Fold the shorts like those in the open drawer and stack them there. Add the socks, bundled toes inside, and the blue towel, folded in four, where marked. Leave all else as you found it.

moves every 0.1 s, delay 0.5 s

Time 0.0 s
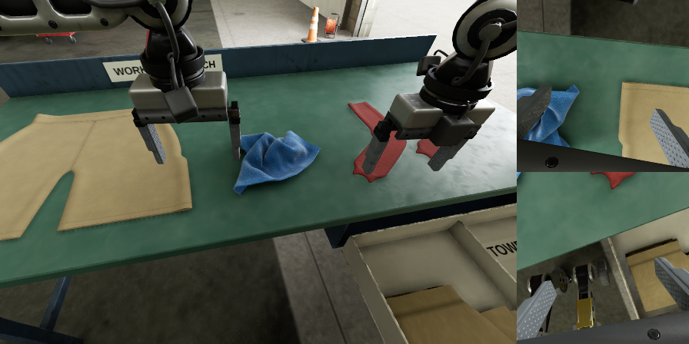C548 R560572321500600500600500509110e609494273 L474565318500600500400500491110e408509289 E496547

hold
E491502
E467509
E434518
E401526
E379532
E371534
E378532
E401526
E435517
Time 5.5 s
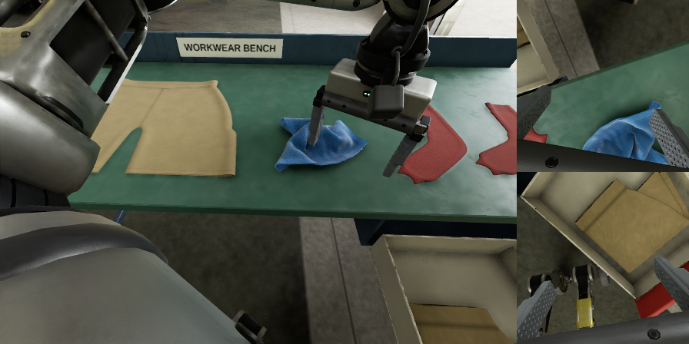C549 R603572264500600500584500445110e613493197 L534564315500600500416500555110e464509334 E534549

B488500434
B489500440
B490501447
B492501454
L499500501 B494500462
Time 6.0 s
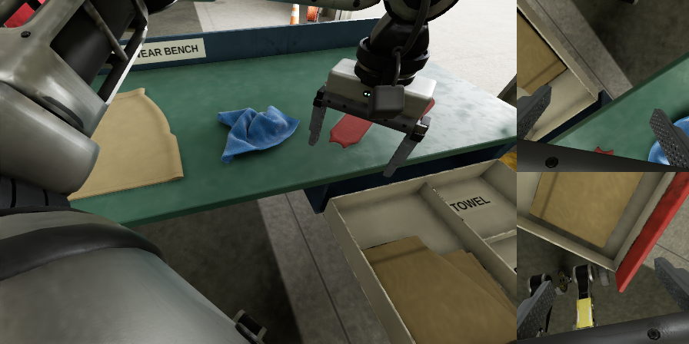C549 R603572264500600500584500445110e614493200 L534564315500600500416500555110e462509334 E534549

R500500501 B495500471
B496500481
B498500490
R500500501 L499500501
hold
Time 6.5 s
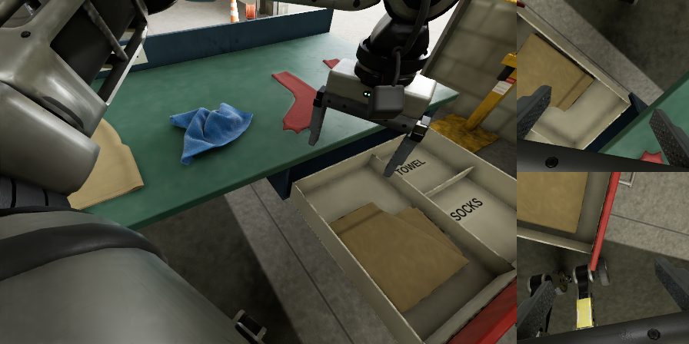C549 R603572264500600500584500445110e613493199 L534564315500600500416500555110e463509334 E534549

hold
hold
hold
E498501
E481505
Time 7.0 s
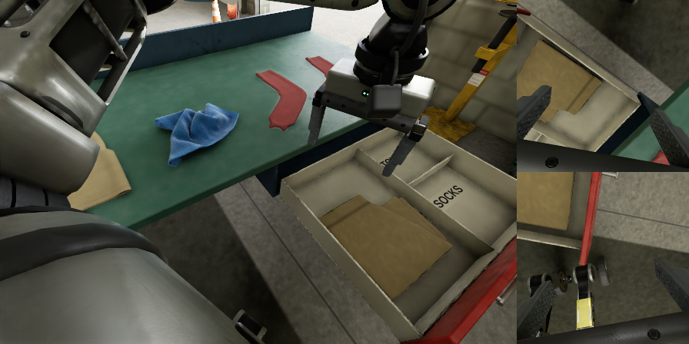C549 R603572265500600500584500445110e613493197 L534564316500600500416500555110e464509334 E534549

E451512
E419520
E398526
E395527
E412522
E445514
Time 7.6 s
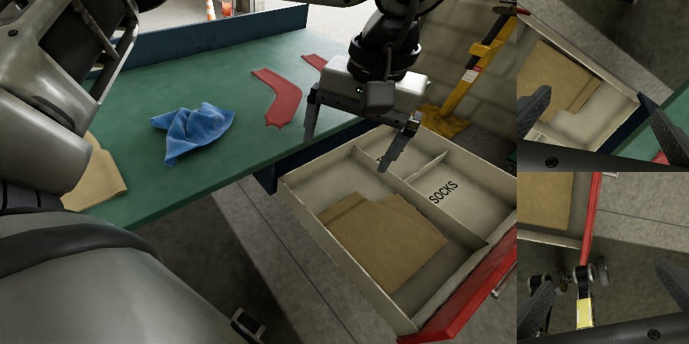C550 R602572269500600500586500449110e614493202 L530564317500600500414500551110e460508333 E532549

hold
hold
hold
hold
hold
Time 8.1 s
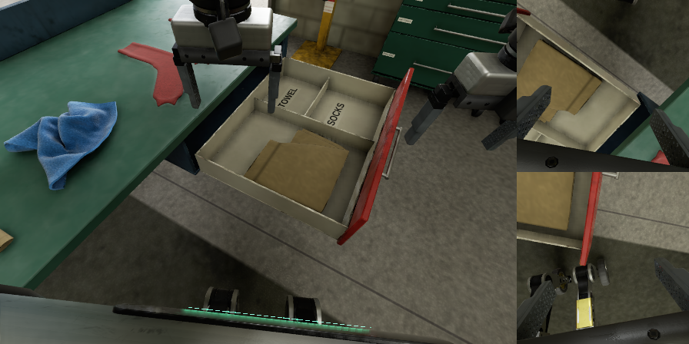C557 R571569315500600500600500497110e614491262 L485562322500600500400500503110e416506302 E503557

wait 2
B498500499
B495500497
B491500495
B487500492
B483500490
B480500488
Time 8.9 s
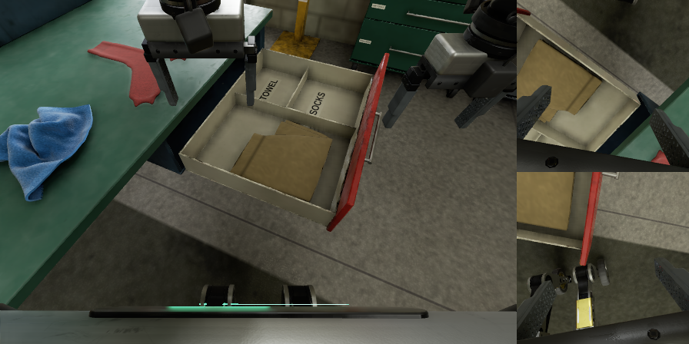C558 R566569319500600500600500502110e612490269 L480562322500600500400500498110e412506297 E500557

B476500486
B473501483
B469501481
B466501479
B463501477
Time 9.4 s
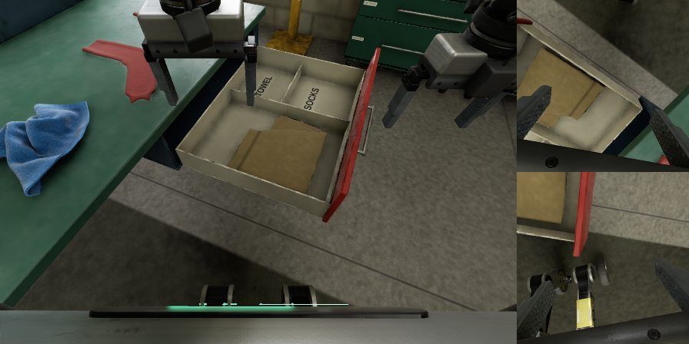C558 R566569319500600500600500502110e612490270 L480562322500600500400500498110e411506298 E500557

B460501475
B456501474
B453501472
B450501470
B448501468
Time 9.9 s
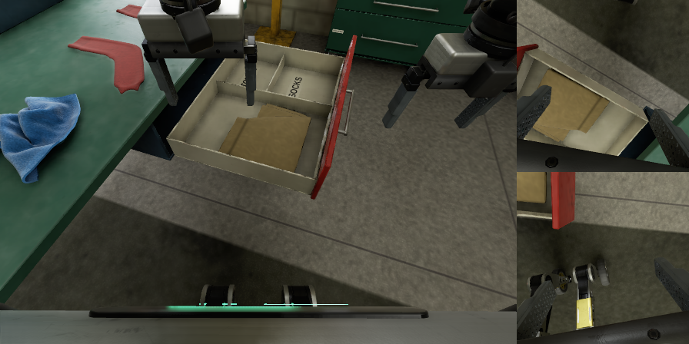C558 R566569319500600500600500502110e612490268 L480562322500600500400500498110e412506297 E500557

B445502467
B443502465
R500500499 B441502464
L501500500 B438502463
B436502461
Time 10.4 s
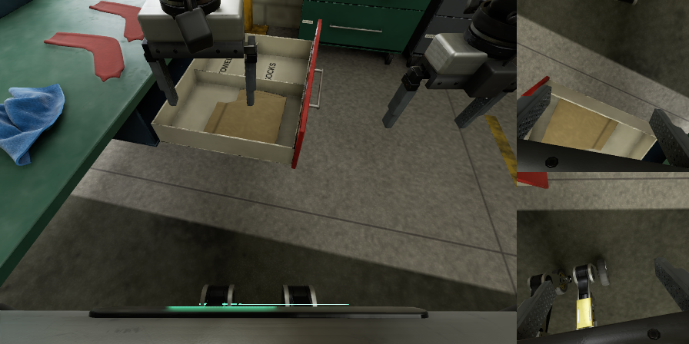C558 R566569319500600500600500502110e611490273 L480562322500600500400500498110e411506299 E500557

B434502460
B433503459
B431503458
R500499500 B430503457
B429503457
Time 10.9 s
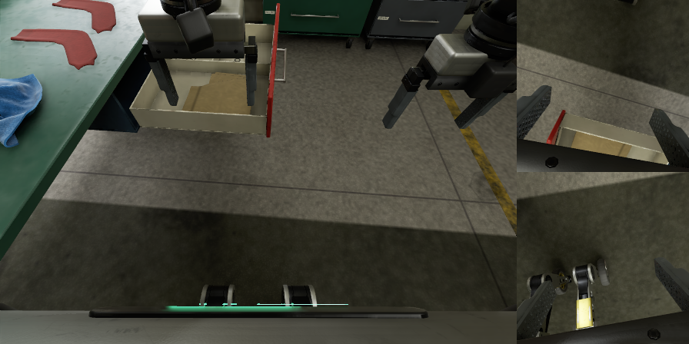C558 R566569319500600500600500502110e611491274 L480562322500600500400500498110e411506300 E500557

B428503456
B427503456
B426503455
B426503455
B426503455
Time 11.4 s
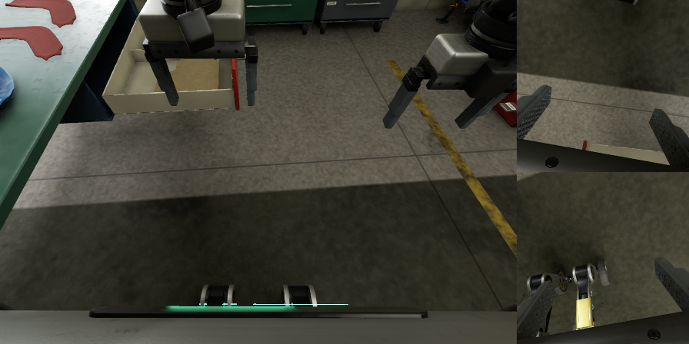C558 R566569319500600500600500502110e611491274 L480562322500600500400500498110e411506300 E500557

B426503455
B426503455
B426503455
B426503455
B427503456
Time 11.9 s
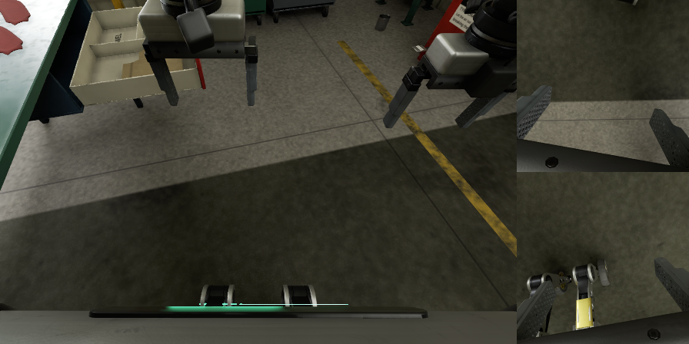C558 R566569319500600500600500502110e612491268 L480562322500600500400500498110e412506297 E500557

B428503457
B430503457
B431503457
B432502458
B433502460
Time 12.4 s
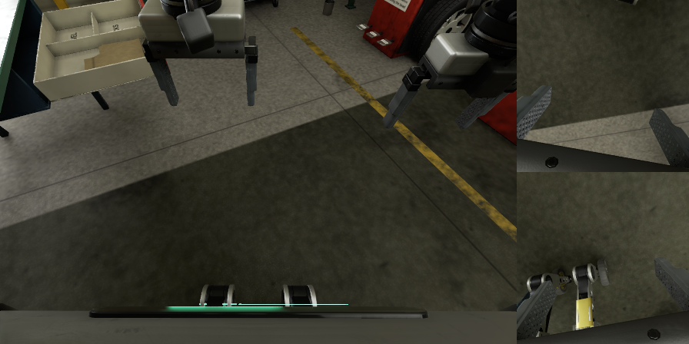C558 R566569319500600500600500502110e611491274 L480562322500600500400500498110e411506300 E500557

B435502461
B437502462
B440502463
B442502464
B444502466
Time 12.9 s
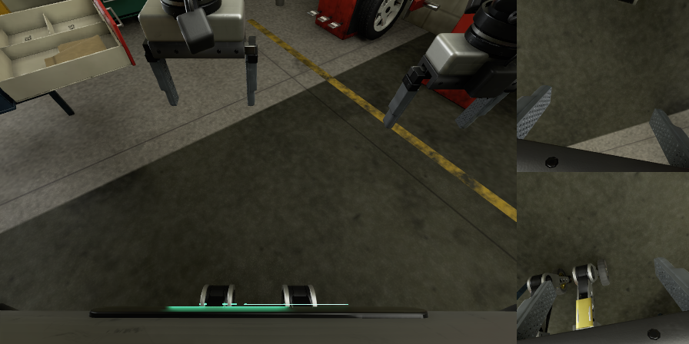C558 R566569319500600500600500502110e611491274 L480562322500600500400500498110e411506300 E500557

B446502468
B449502469
B452501471
B455501473
B458501474
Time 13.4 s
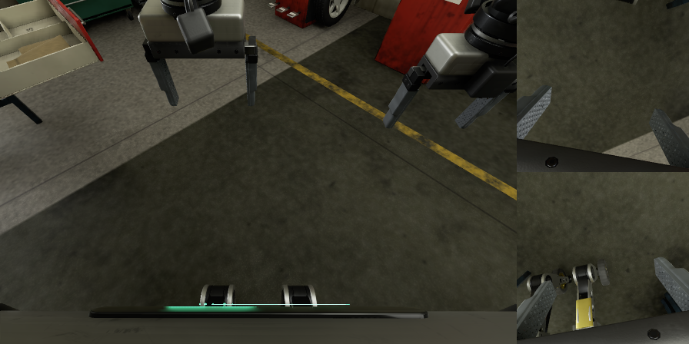C558 R566569319500600500600500502110e612491273 L480562322500600500400500498110e411506299 E500557

L499500500 B461501476
B464500478
B467500480
B471501482
R499500501 B475501485
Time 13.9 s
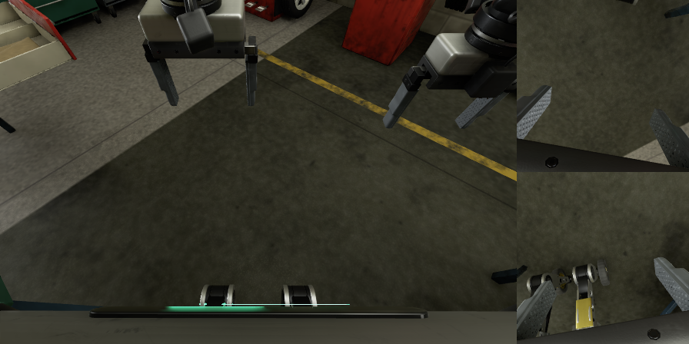C558 R566569319500600500600500502110e612491272 L480562322500600500400500498110e411506299 E500557

B478500487
B481500489
L500500500 B485500491
B489500493
B493500495
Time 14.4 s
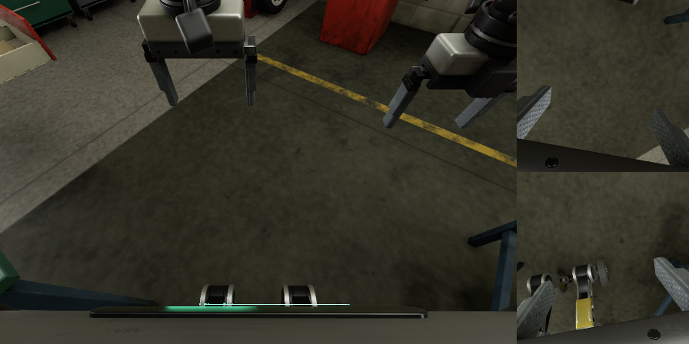C558 R566569319500600500600500502110e612491271 L480562322500600500400500498110e411506298 E500557

hold
B499500502
B500500508
B500500514
B500500521
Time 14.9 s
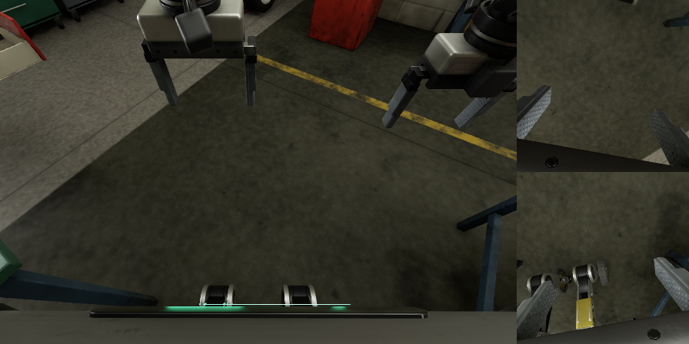C558 R566569319500600500600500502110e612490269 L480562322500600500400500498110e412506298 E500557

B500500529
R499500500 L499500500 B500500536
B500500542
B500500548
B500500554
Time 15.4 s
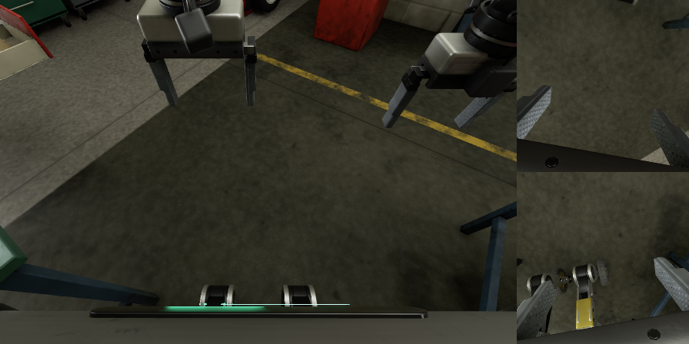C558 R566569319500600500600500502110e612490268 L480562322500600500400500498110e412506298 E500557

B499500559
R499500501 B499500564
B500500568
L499500500 B501500572
B500500575
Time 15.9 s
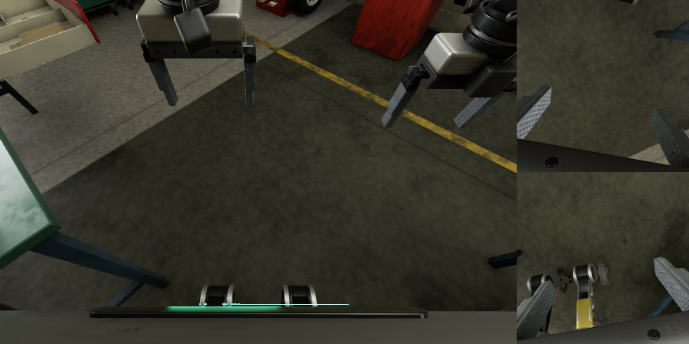C558 R566569319500600500600500502110e613490266 L480562322500600500400500498110e413506299 E500557

B500500578
B500500580
B500500581
B500500582
B500500582
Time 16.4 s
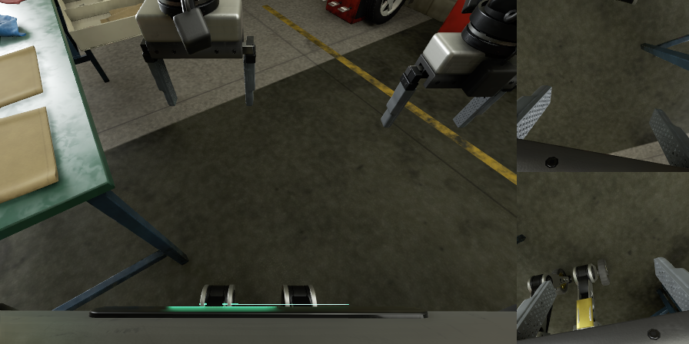C558 R566569319500600500600500502110e613490266 L479562322500600500400500498110e414506300 E500557

B500500581
B500500580
B500500579
B500500576
B500500573
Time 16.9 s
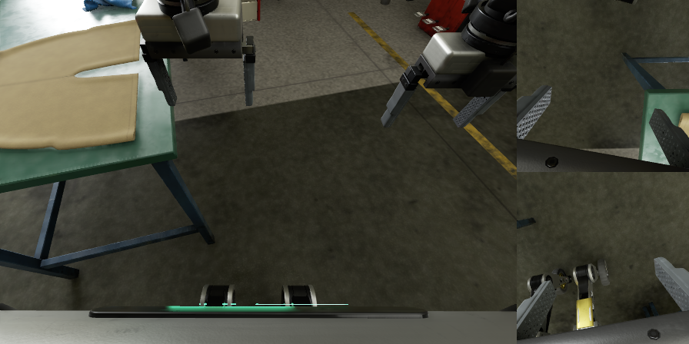C558 R566569319500600500600500502110e613490265 L479562322500600500400500498110e414506300 E500557

B500500569
B500500565
B500500561
B500500556
L501500500 B500500550
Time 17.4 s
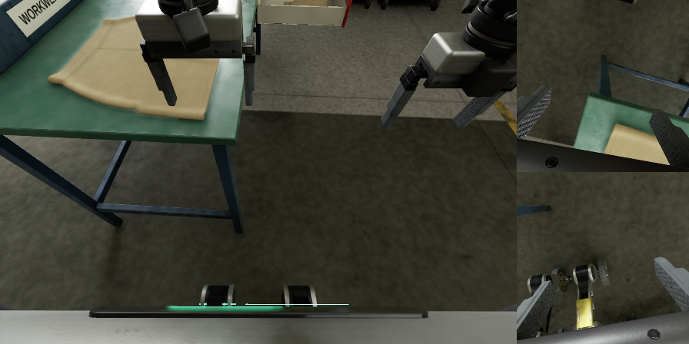C558 R566569319500600500600500502110e613490266 L479562322500600500400500498110e414506300 E500557

R501500499 B500500544
B500500538
B500500531
B500500524
B500500517
